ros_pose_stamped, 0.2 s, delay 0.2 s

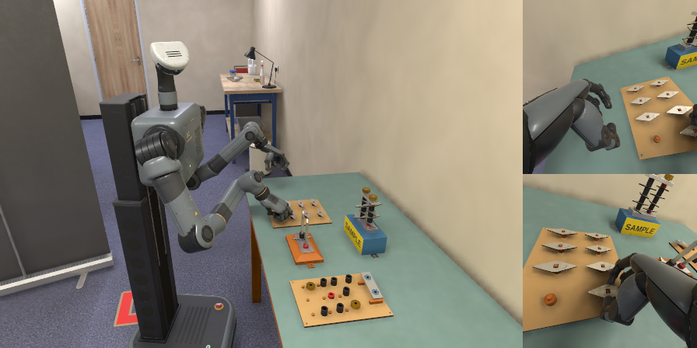R 443 73 19, 3 31 -95, 95 -31 -7, 11, tips 18 26 108, 25 64 109, 6 44 72, -13 41 64. L 423 267 143, 9 -34 -94, -90 -43 7, 16, tips 17 -24 108, 26 -68 109, 6 -44 75, -13 -40 67. Base. Camera 478 -1142 754, -8 91 -40, 100 9 0
right_pose: {position: {x: 0.4431, y: 0.0730, z: 0.0194}, orientation: {x: -0.801, y: -0.577, z: -0.105, w: 0.119}}
right_gripper: {position: 0.0112}
right_thumb: {thumb_x: 0.0176, thumb_y: 0.0261, thumb_z: 0.1078}
right_index: {index_x: 0.0255, index_y: 0.0637, index_z: 0.1091}
right_middle: {middle_x: 0.0056, middle_y: 0.0438, middle_z: 0.0722}
right_ring: {ring_x: -0.0132, ring_y: 0.0407, ring_z: 0.0640}
left_pose: {position: {x: 0.4233, y: 0.2669, z: 0.1428}, orientation: {x: 0.836, y: -0.519, z: 0.128, w: 0.122}}
left_gripper: {position: 0.0155}
left_thumb: {thumb_x: 0.0170, thumb_y: -0.0242, thumb_z: 0.1079}
left_index: {index_x: 0.0259, index_y: -0.0684, index_z: 0.1091}
left_middle: {middle_x: 0.0056, middle_y: -0.0440, middle_z: 0.0745}
left_ring: {ring_x: -0.0131, ring_y: -0.0400, ring_z: 0.0666}
base: {forward: 0.0000, left: 0.0000, turn_left: 0.000}

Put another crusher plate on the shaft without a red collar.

right_pose: {position: {x: 0.4434, y: 0.0731, z: 0.0490}, orientation: {x: -0.801, y: -0.577, z: -0.106, w: 0.119}}
right_gripper: {position: 0.0000}
right_thumb: {thumb_x: 0.0180, thumb_y: 0.0341, thumb_z: 0.1052}
right_index: {index_x: 0.0245, index_y: 0.0555, index_z: 0.1050}
right_middle: {middle_x: 0.0056, middle_y: 0.0439, middle_z: 0.0672}
right_ring: {ring_x: -0.0132, ring_y: 0.0408, ring_z: 0.0589}
left_pose: {position: {x: 0.4233, y: 0.2669, z: 0.1429}, orientation: {x: 0.836, y: -0.519, z: 0.128, w: 0.122}}
left_gripper: {position: 0.0154}
left_thumb: {thumb_x: 0.0170, thumb_y: -0.0238, thumb_z: 0.1079}
left_index: {index_x: 0.0256, index_y: -0.0691, index_z: 0.1093}
left_middle: {middle_x: 0.0056, middle_y: -0.0440, middle_z: 0.0746}
left_ring: {ring_x: -0.0132, ring_y: -0.0400, ring_z: 0.0667}
